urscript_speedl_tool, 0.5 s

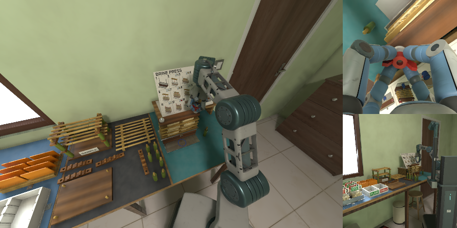R 154 469 525, 0 100 1, -39 -1 92, 22, tips 0 -20 157, 20 0 157, 0 21 157, -20 0 157. Base. Head 25 45. Camera 706, 0 71 71, 100 0 0

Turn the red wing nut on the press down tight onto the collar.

speedl(in_tool([0.000, 0.000, 0.000, 0.00, 0.00, 0.00]), a=5)
rq_move(132)
set_thumb([0.000, -0.053, 0.001])
set_index([0.050, 0.000, 0.001])
set_middle([0.000, 0.049, 0.001])
set_ring([-0.052, 0.000, 0.000])
set_base([0.000, 0.000, 0.000])
set_head([0.00, 0.00])
